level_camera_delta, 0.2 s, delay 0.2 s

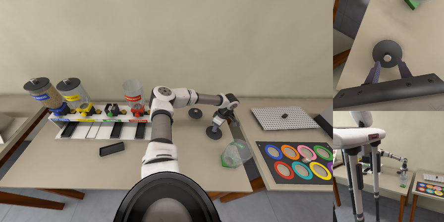R 313 663 447, -1 100 -1, -72 -2 -70, 45. Base. Head 1 49. Camera 734, 0 75 66, 100 0 0

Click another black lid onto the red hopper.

R504541501501499500500 B500500500
